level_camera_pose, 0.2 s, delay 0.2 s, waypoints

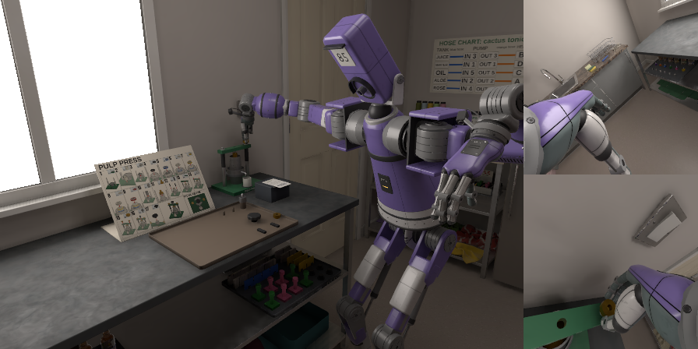R -94 382 1868, 0 100 0, -5 0 100, 30, tips 13 24 124, 24 69 126, 6 68 125, -10 40 61. L 371 288 686, 0 100 0, 84 0 55, 96, tips 15 12 123, 21 -106 124, 4 -106 125, -13 -107 122. Base. Camera 611, -1 29 96, 100 3 0
R477595717500600500495500600030t500500500i500500500m500500500r500500500 L593572422500600500584500555096t500500500i500500500m500500500r500500500 B500500500

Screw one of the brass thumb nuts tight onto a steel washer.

R477596717500600500420500560032t500499500m500501500
